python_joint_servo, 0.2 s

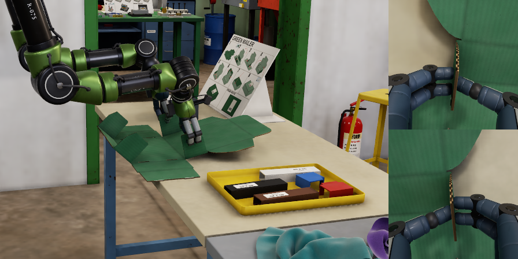R joints -6 9 87 39 -80 89, 580 -106 851, 26 0 -97, 0 -100 0, 0, tips 0 -7 128, 12 7 131, -12 7 129. L joints -2 9 87 40 -82 86, 578 135 848, 26 0 -97, 0 -100 0, 0, tips 0 8 128, 12 -6 131, -12 -7 129. Torso joints 688. Base. Camera -15 -1802 1384, 32 91 -26, 94 -33 3
right.servo_j([-0.100, 0.166, 1.517, 0.679, -1.394, 1.550])
right.gripper.move(0.000)
right.move_thumb(0.000, -0.007, 0.128)
right.move_index(0.012, 0.007, 0.131)
right.move_middle(-0.012, 0.007, 0.129)
left.servo_j([-0.036, 0.153, 1.526, 0.692, -1.429, 1.502])
left.gripper.move(0.000)
left.move_thumb(0.000, 0.008, 0.128)
left.move_index(0.012, -0.006, 0.131)
left.move_middle(-0.012, -0.007, 0.129)
torso.move(0.688)
base.move(0.000, 0.000, 0.000)

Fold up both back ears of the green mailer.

right.servo_j([-0.111, 0.029, 1.638, 0.697, -1.226, 1.419])
right.move_thumb(0.000, 0.007, 0.117)
right.move_index(0.012, -0.006, 0.122)
right.move_middle(-0.012, -0.005, 0.123)
left.servo_j([-0.043, 0.014, 1.652, 0.716, -1.261, 1.364])
left.move_thumb(0.000, -0.005, 0.118)
left.move_index(0.012, 0.007, 0.122)
left.move_middle(-0.012, 0.005, 0.123)
